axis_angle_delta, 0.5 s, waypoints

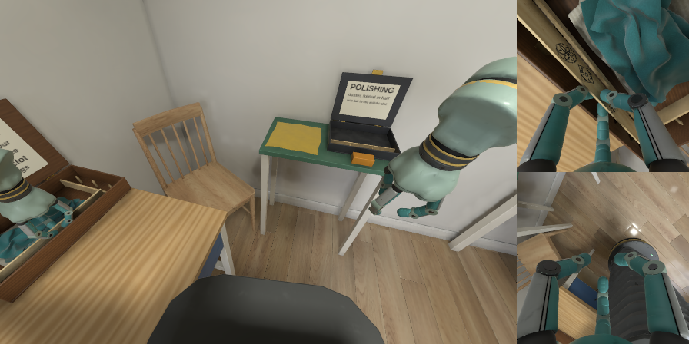R 389 -233 226, 17 0 -98, -98 0 -17, 40, tips 0 -28 147, 24 14 147, -24 14 147. L 340 621 61, 1 11 -99, 29 95 11, 11, tips 0 4 144, 12 -12 148, -17 -9 147. Base. Camera 107 11 551, 73 8 -68, 11 -99 0

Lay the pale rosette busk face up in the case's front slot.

right position: 0.0 0.0 0.0; rotation: 0.60 0.80 -0.07 0.1; gripper: 4.1; thumb: 0.0 -0.1 0.0; index: 0.0 0.0 0.0; middle: -0.1 0.0 0.0
left position: 0.0 -0.1 0.0; rotation: 1.00 -0.06 -0.02 1.7; gripper: 1.6; thumb: 0.0 0.4 0.0; index: 0.3 -0.2 0.0; middle: -0.3 -0.2 0.0
base: 0.0 0.0 0.0
